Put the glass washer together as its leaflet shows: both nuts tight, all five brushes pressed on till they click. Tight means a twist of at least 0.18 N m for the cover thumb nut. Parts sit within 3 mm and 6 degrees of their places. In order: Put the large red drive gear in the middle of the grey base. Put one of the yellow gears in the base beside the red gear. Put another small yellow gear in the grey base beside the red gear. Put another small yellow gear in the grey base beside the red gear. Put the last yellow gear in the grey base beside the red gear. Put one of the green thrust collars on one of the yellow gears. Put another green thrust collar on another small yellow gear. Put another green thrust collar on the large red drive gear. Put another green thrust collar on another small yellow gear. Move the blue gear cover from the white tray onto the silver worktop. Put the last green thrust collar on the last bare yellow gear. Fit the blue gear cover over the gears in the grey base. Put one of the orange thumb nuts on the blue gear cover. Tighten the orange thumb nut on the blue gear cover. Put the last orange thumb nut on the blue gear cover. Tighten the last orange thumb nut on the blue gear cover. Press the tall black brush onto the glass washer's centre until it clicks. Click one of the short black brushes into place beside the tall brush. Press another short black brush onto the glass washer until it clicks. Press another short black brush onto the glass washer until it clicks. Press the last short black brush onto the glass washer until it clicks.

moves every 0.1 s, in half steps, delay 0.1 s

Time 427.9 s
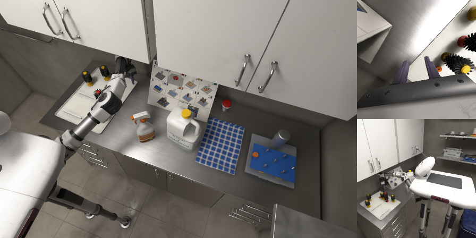C558 R423755468502599488414496449042e425691385

R450520521501540498500
R453522520501540498500
R456524515501540498500
R457524511499540498500
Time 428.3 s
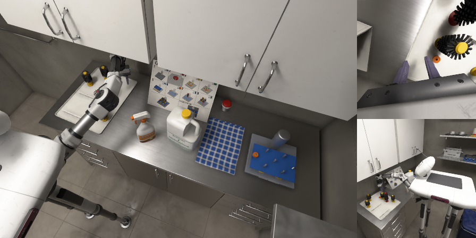C558 R414758472500599489404497472042e421693389

R457524511499540498500e483504516
R457526511501540498500e483502516
R460526510501542498500e486504515
R460526510498540499500e484508514
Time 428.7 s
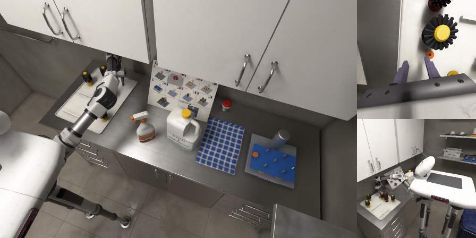C558 R405764475498599488400499503042e418694393

R462524510498538499500
R464524511501536498500
R473524507501526498500
R484522504500516500500
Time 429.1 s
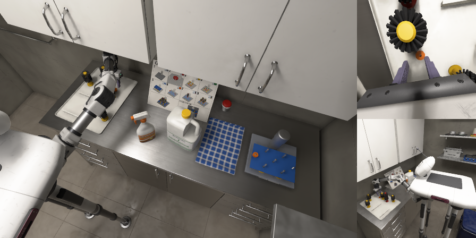C558 R398768477496599488404499527042e415696396

R493516502
R498506499500502500500
hold
hold
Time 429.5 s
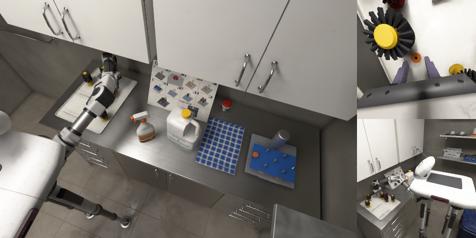C558 R394772477495599489407500537042e414697397

R502500501
hold
hold
hold
R499518498500502500500
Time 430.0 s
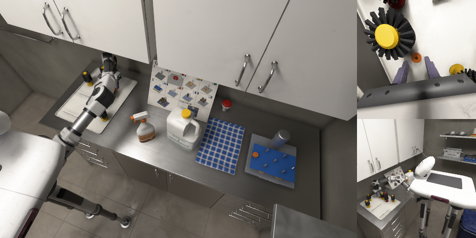C558 R395772477496599489407500537042e414697397

R499534496500506500500
R499542496
R500534500
R500522500e497504503
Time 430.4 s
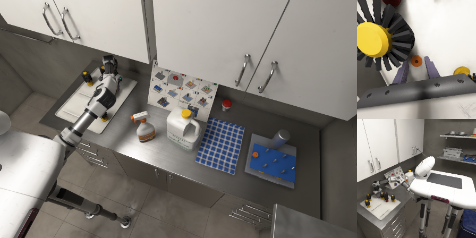C558 R395778477495599489408500539042e415700397

Re495496503
hold
R500498500500500500475
hold
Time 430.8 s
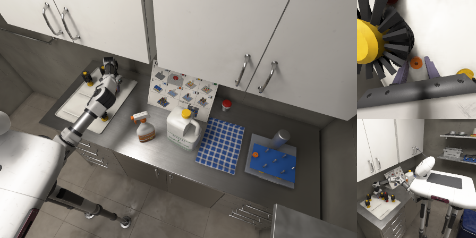C558 R395780477495599489408500539042e415700397

hold
hold
hold
hold
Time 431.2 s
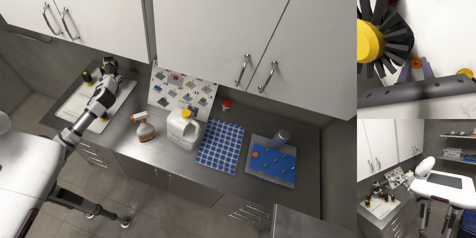C558 R395780477495599489408500540027e415700397

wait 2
R500472500
R500442500
R500416500
R501408498e493456490
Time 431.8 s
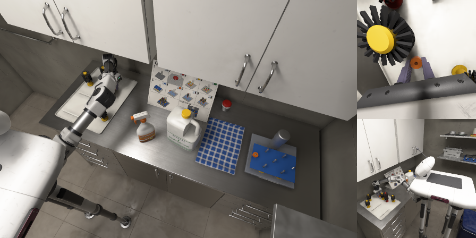C558 R395773477495599489408500539027e415698396

R507404496498498499500e497464487
R517404490498496499500e504472485
R539414478498490499500
R562426465496482499500
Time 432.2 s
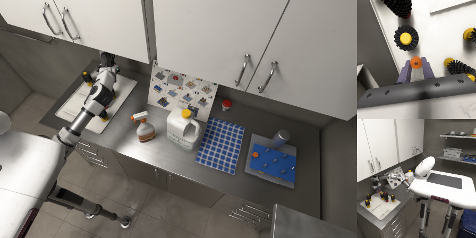C558 R397753475496599489407500538027e415691394

R582452450494474498500
R597476442494472498500e551494452
R605494438495470496500e556502449
R607498438493470496500e549502449
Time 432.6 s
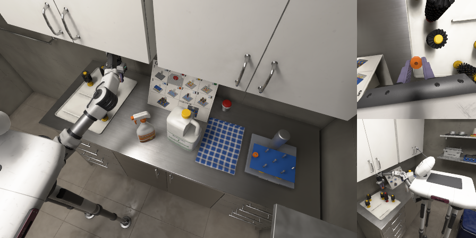C558 R414745465499599485402502521027e422686385

R607500438492468498500e541498449
R607498438492468498500e537496450
R607498438495468496500e535496448
R607498438495470496500e533496449
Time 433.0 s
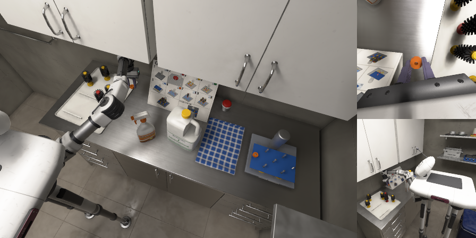C558 R436745453505598481400505498027e431686375

R607498438492470498500e528498452
R602498441492470498500e524498457
R582500452495476496500
R559500467497482497500
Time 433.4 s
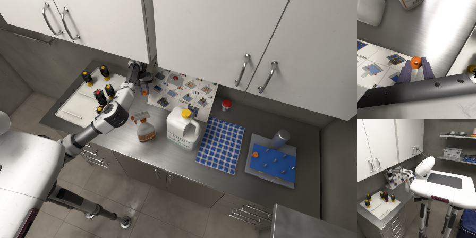C558 R457744441511597479403506477027e438686365

R530500481
hold
R500500500
hold
hold
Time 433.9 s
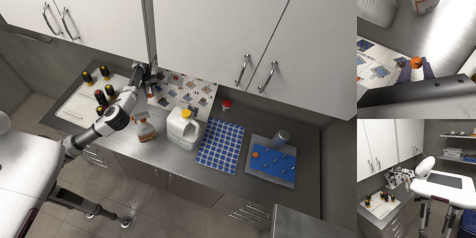C558 R462744438513597478404507472027e440686361

B500499500
R500500500 B500497500
B500494499
B500490498
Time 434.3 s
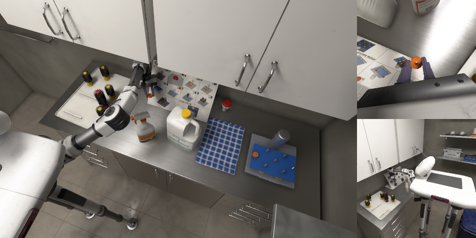C558 R463744438513597478404507472027e440686361

B501486498
B501483498
B501480497
B500477497
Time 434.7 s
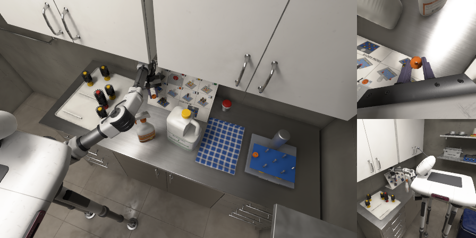C558 R470744436513597478404507472027e445686360

B501473496
B501471496
B501468495
B501466495
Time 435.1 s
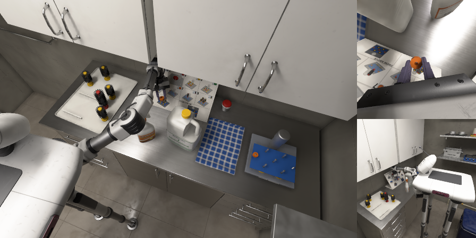C558 R483744433513597478404507473027e457686357

B501463495
B501461495
B501458495
B501457494
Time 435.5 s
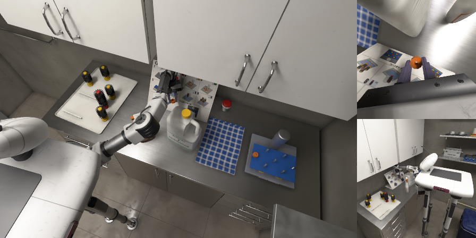C558 R500744428513597478403507475027e472686353

B502455494
B502454493
B502453493
B501452493
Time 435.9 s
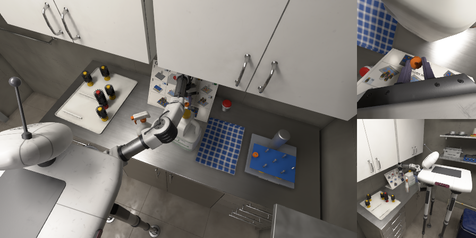C558 R521744423512597478403507477027e492686348

B501452493
B501452493
B501452493
B501451494
